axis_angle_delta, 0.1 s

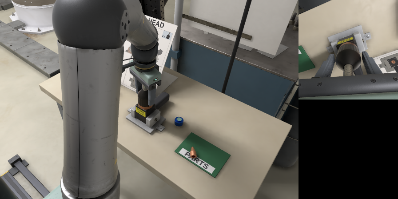R 419 185 118, 0 0 -100, 25 97 0, 61. Camera -49 -219 674, 57 47 -68, 64 -77 0

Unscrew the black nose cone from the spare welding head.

rotation: 0.00 0.00 -1.00 23.2
